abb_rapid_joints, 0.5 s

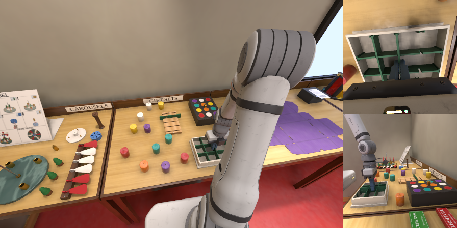R joints 23 22 134 0 24 -25, 399 -146 47, 0 0 -100, 2 -100 0, 3. Torso joints 489. Base. Camera 5 139 705, 71 -10 -69, -14 -99 0
MoveAbsJ [23.5,22.4,134.1,0.5,23.5,-25.3], vmax, fine, tool0;
g_MoveTo 3.1;
Set_torso [489.1];
Set_base [0.0,0.0,0.0];

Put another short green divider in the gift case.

MoveAbsJ [23.5,23.5,134.2,0.5,22.3,-25.3], vmax, fine, tool0;
g_MoveTo 0.1;
